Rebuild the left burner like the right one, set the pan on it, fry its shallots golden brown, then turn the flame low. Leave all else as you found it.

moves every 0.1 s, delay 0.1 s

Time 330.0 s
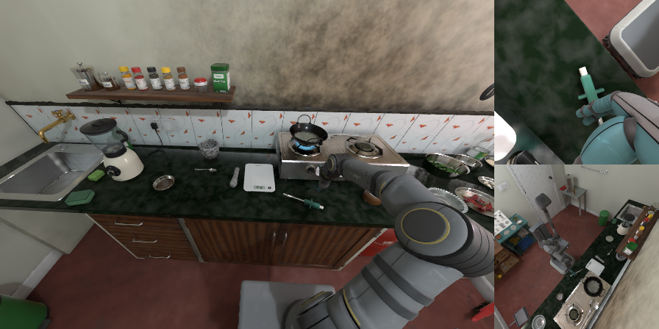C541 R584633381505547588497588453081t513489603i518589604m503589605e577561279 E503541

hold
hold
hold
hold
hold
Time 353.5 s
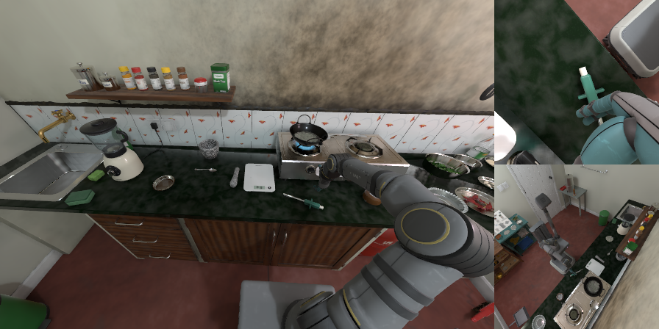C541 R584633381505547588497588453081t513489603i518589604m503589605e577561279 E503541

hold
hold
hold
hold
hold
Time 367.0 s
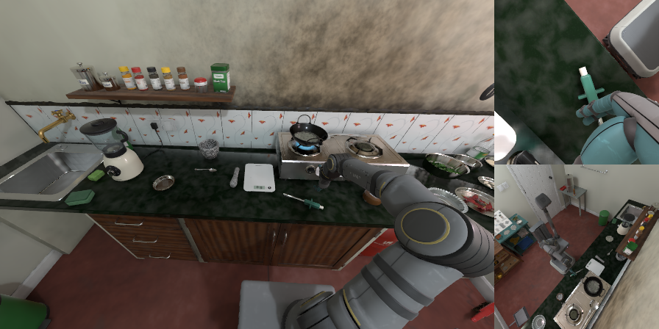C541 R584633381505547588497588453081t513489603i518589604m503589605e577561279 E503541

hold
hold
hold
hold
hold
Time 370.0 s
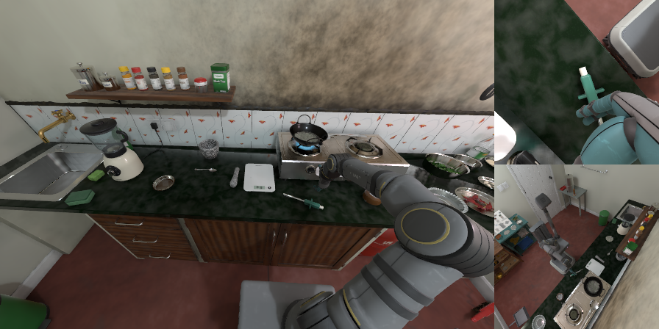C541 R584633381505547588497588453081t513489603i518589604m503589605e577561279 E503541

hold
hold
hold
hold
hold
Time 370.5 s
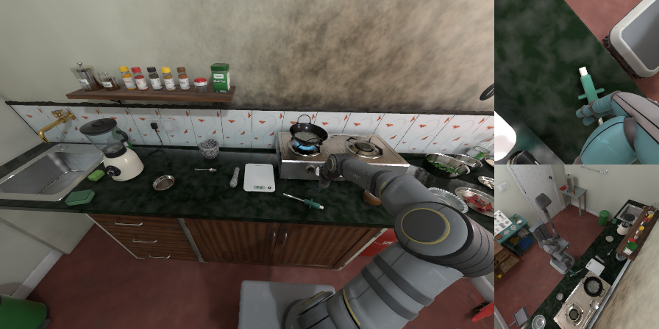C541 R584633381505547588497588453081t513489603i518589604m503589605e577561279 E503541

hold
hold
hold
hold
hold
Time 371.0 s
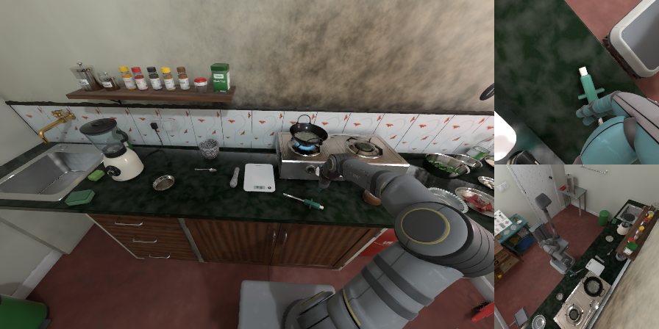C541 R584633381505547588497588453081t513489603i518589604m503589605e577561279 E503541

hold
hold
hold
hold
hold
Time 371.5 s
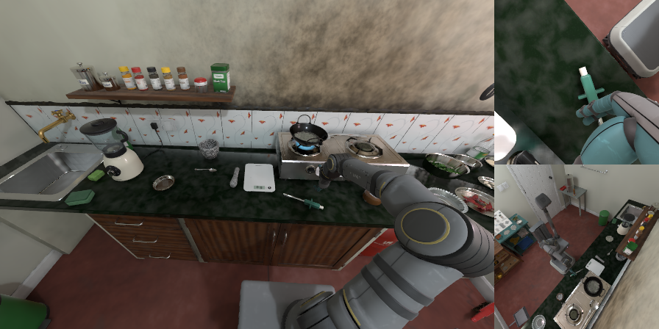C541 R584633381505547588497588453081t513489603i518589604m503589605e577561279 E503541

hold
hold
hold
hold
hold
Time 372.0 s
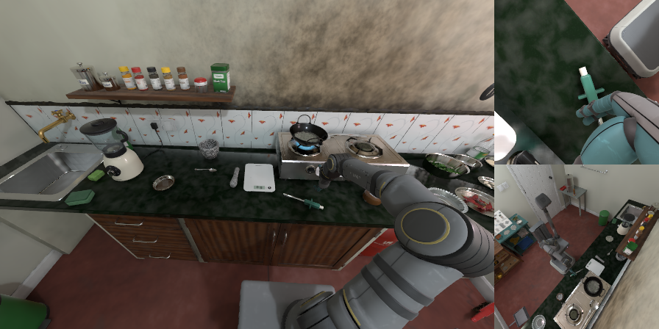C541 R584633381505547588497588453081t513489603i518589604m503589605e577561279 E503541

hold
hold
hold
hold
hold
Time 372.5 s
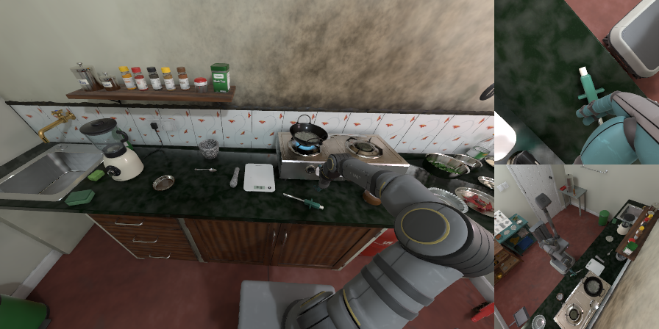C541 R584633381505547588497588453081t513489603i518589604m503589605e577561279 E503541

hold
hold
hold
hold
hold
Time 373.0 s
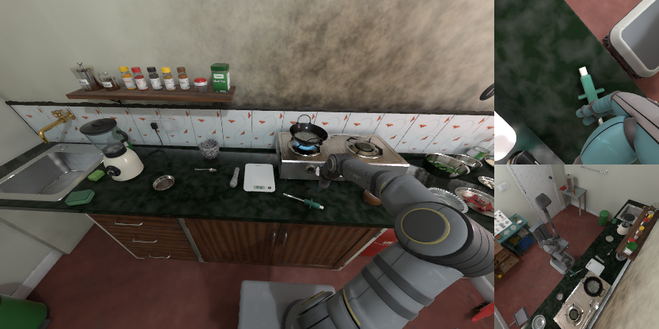C541 R584633381505547588497588453081t513489603i518589604m503589605e577561279 E503541

hold
hold
hold
hold
hold
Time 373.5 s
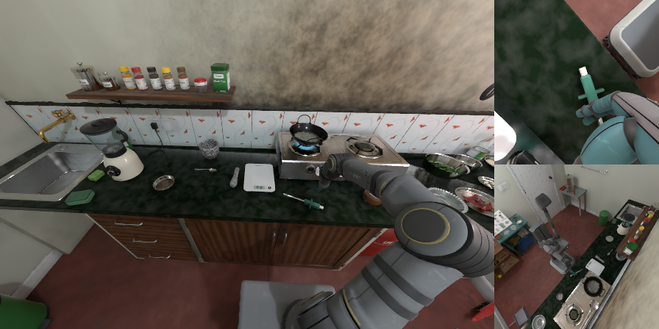C541 R584633381505547588497588453081t513489603i518589604m503589605e577561279 E503541

hold
hold
hold
hold
hold
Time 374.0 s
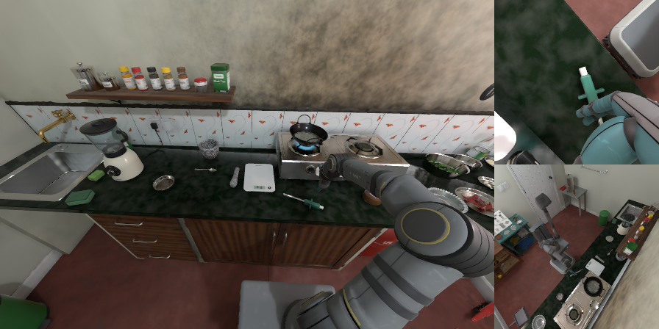C541 R584633381505547588497588453081t513489603i518589604m503589605e577561279 E503541

hold
hold
hold
hold
hold
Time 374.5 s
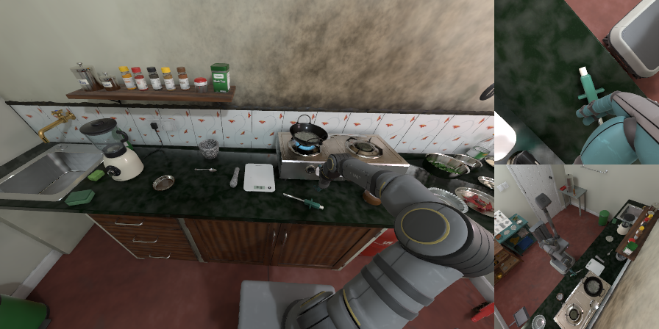C541 R584633381505547588497588453081t513489603i518589604m503589605e577561279 E503541

hold
hold
hold
hold
hold
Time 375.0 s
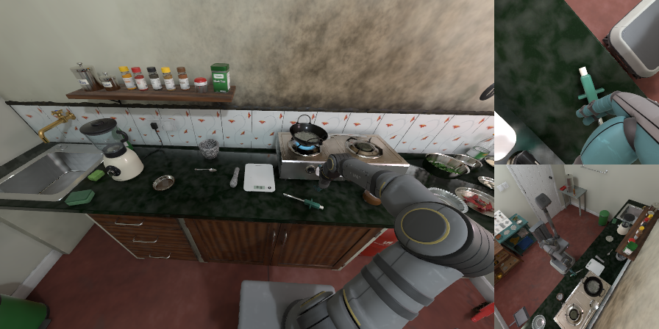C541 R584633381505547588497588453081t513489603i518589604m503589605e577561279 E503541

hold
hold
hold
hold
hold
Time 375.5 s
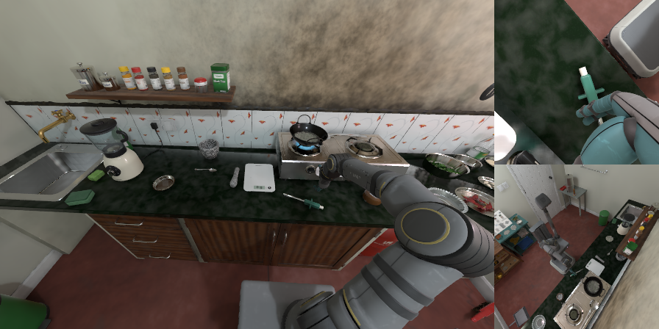C541 R584633381505547588497588453081t513489603i518589604m503589605e577561279 E503541

hold
hold
hold
hold
hold
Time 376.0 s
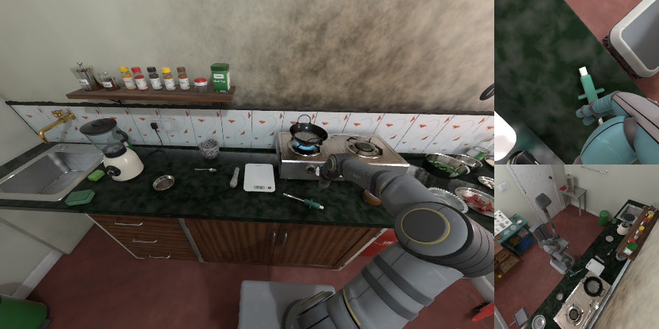C541 R584633381505547588497588453081t513489603i518589604m503589605e577561279 E503541

hold
hold
hold
hold
hold
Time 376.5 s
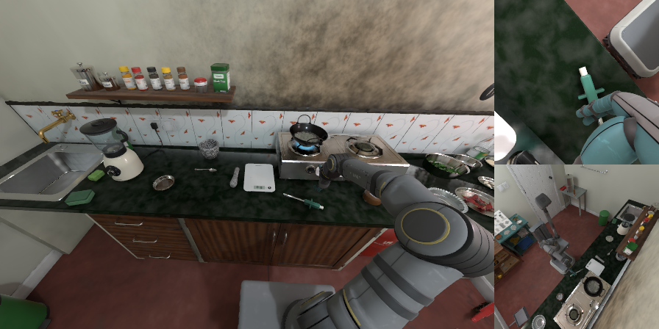C541 R584633381505547588497588453081t513489603i518589604m503589605e577561279 E503541

hold
hold
hold
hold
hold
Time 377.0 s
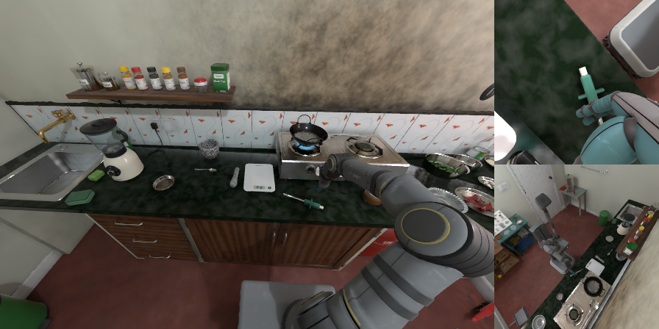C541 R584633381505547588497588453081t513489603i518589604m503589605e577561279 E503541

hold
hold
hold
hold
hold
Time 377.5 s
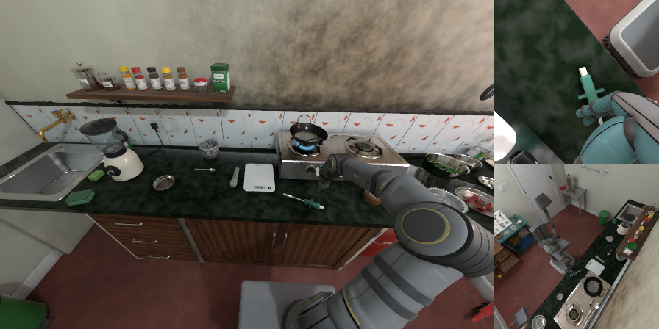C541 R584633381505547588497588453081t513489603i518589604m503589605e577561279 E503541

hold
hold
hold
hold
hold
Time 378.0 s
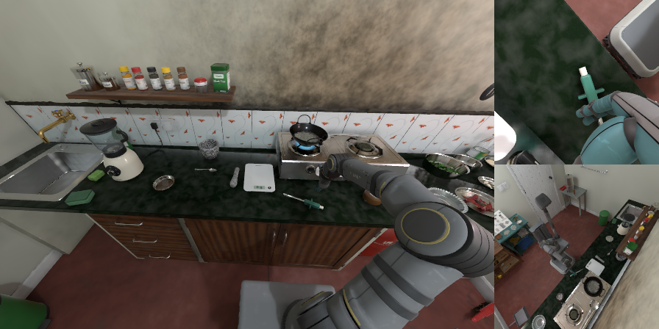C541 R584633381505547588497588453081t513489603i518589604m503589605e577561279 E503541

hold
hold
hold
hold
hold
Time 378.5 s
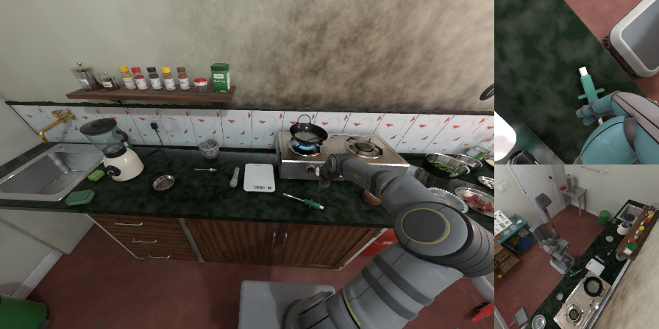C541 R584633381505547588497588453081t513489603i518589604m503589605e577561279 E503541

hold
hold
hold
hold
hold
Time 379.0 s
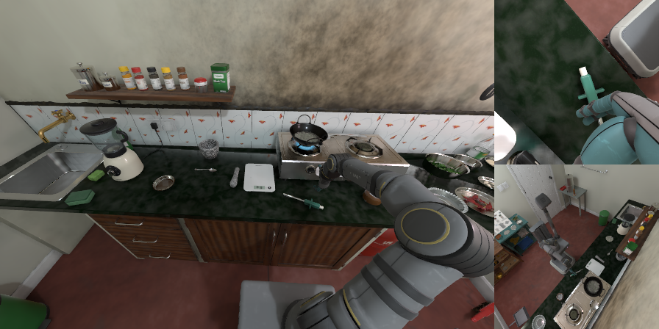C541 R584633381505547588497588453081t513489603i518589604m503589605e577561279 E503541

hold
hold
hold
hold
hold
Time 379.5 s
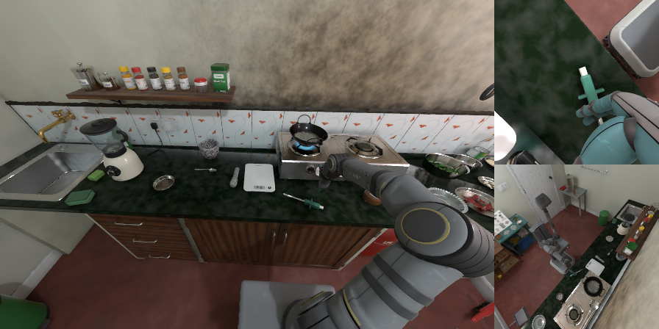C541 R584633381505547588497588453081t513489603i518589604m503589605e577561279 E503541

hold
hold
hold
hold
hold
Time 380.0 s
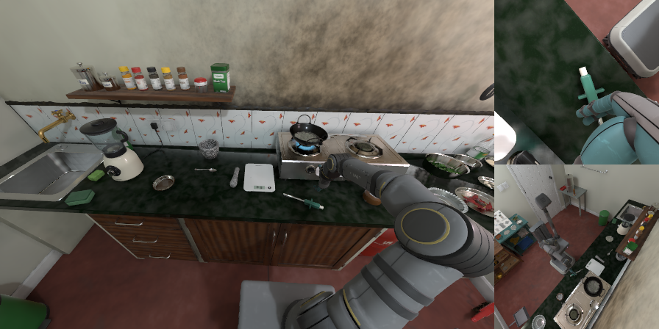C541 R584633381505547588497588453081t513489603i518589604m503589605e577561279 E503541

hold
hold
hold
hold
hold
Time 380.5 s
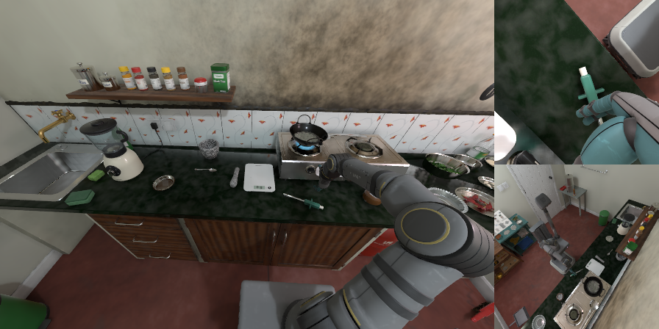C541 R584633381505547588497588453081t513489603i518589604m503589605e577561279 E503541

hold
hold
hold
hold
hold
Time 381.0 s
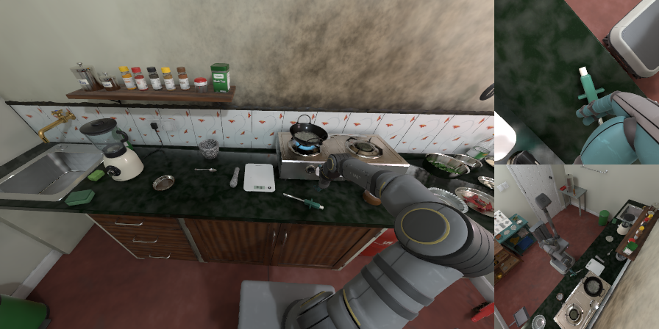C541 R584633381505547588497588453081t513489603i518589604m503589605e577561279 E503541

hold
hold
hold
hold
hold
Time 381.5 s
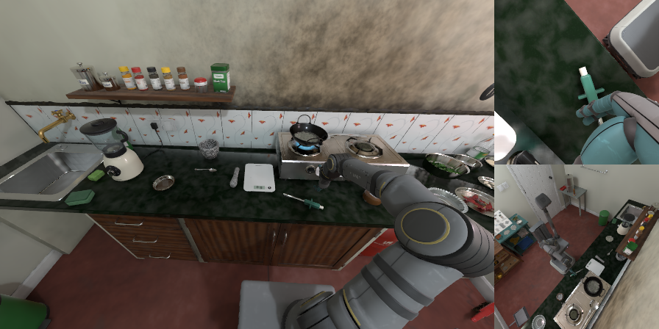C541 R584633381505547588497588453081t513489603i518589604m503589605e577561279 E503541

hold
hold
hold
hold
hold
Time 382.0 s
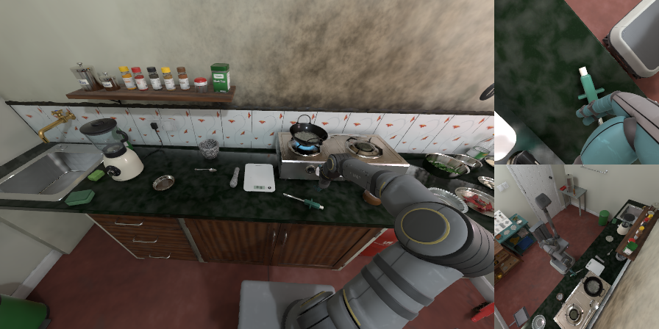C541 R584633381505547588497588453081t513489603i518589604m503589605e577561279 E503541

hold
hold
hold
hold
hold
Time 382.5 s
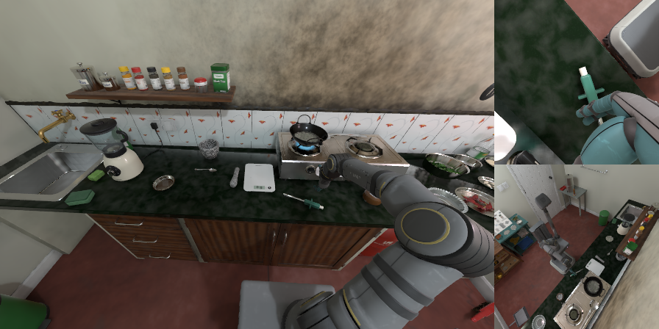C541 R584633381505547588497588453081t513489603i518589604m503589605e577561279 E503541

hold
hold
hold
hold
hold
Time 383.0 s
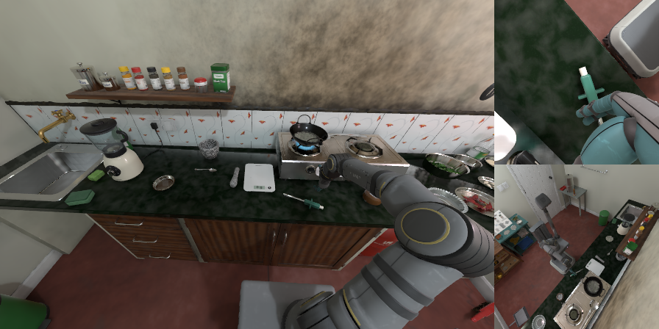C541 R584633381505547588497588453081t513489603i518589604m503589605e577561279 E503541

hold
hold
hold
hold
hold
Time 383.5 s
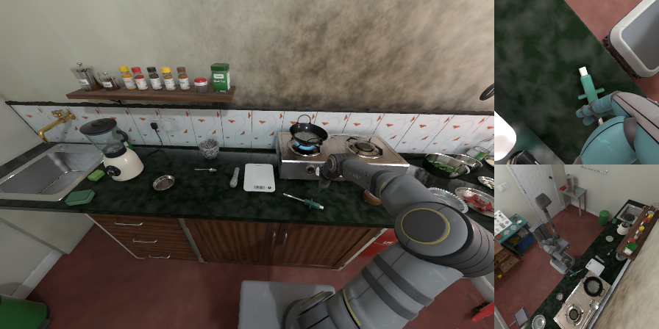C541 R584633381505547588497588453081t513489603i518589604m503589605e577561279 E503541

hold
hold
hold
hold
hold
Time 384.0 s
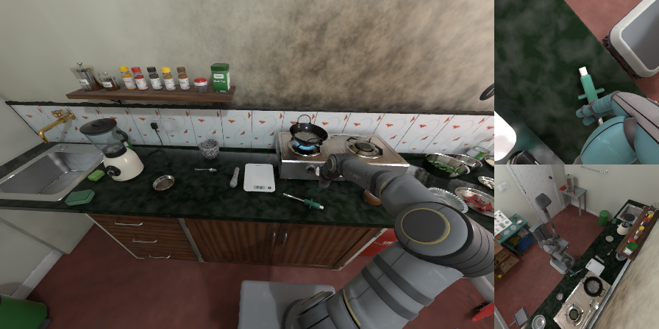C541 R584633381505547588497588453081t513489603i518589604m503589605e577561279 E503541

hold
hold
hold
hold
hold
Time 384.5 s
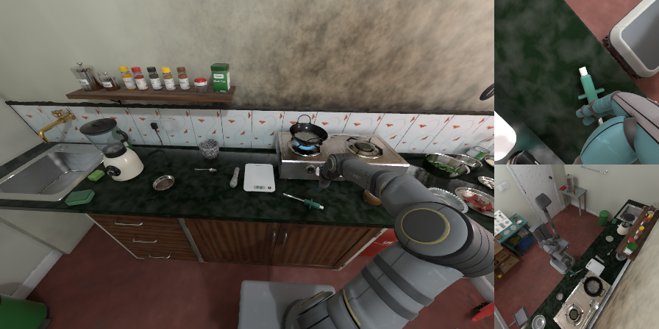C541 R584633381505547588497588453081t513489603i518589604m503589605e577561279 E503541

hold
hold
hold
hold
hold
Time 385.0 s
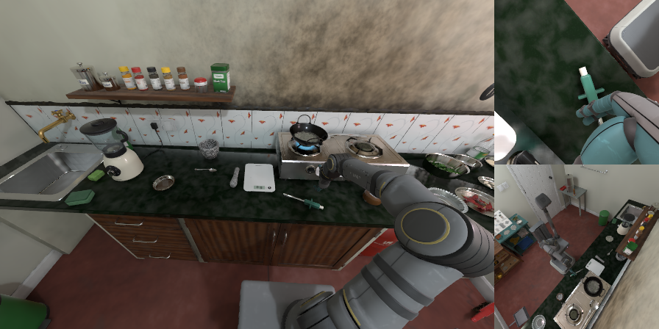C541 R584633381505547588497588453081t513489603i518589604m503589605e577561279 E503541

hold
hold
hold
hold
hold
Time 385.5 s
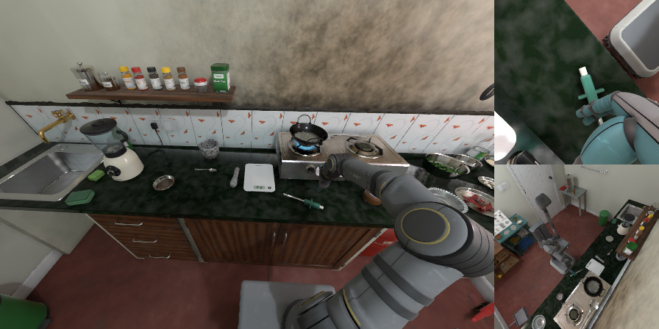C541 R584633381505547588497588453081t513489603i518589604m503589605e577561279 E503541

hold
hold
hold
hold
hold
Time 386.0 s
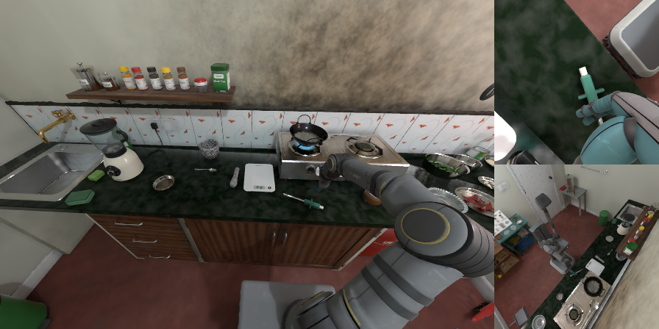C541 R584633381505547588497588453081t513489603i518589604m503589605e577561279 E503541

hold
hold
hold
hold
hold
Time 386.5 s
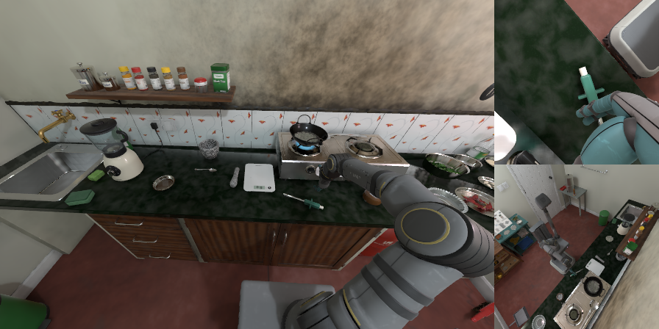C541 R584633381505547588497588453081t513489603i518589604m503589605e577561279 E503541

hold
hold
hold
hold
hold
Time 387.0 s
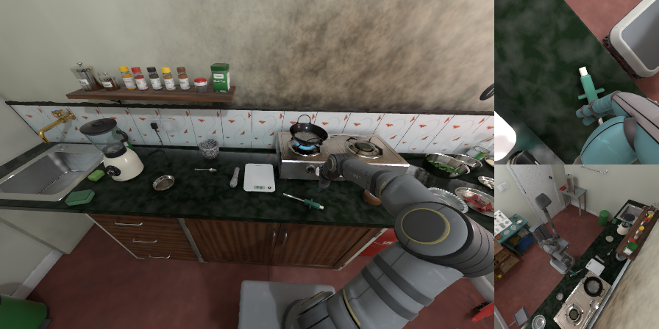C541 R584633381505547588497588453081t513489603i518589604m503589605e577561279 E503541

hold
hold
hold
hold
hold
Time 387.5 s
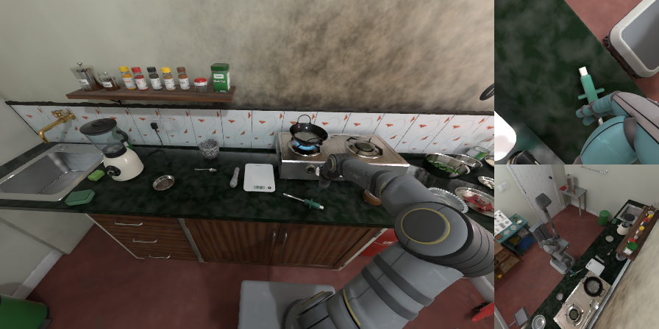C541 R584633381505547588497588453081t513489603i518589604m503589605e577561279 E503541

hold
hold
hold
hold
hold
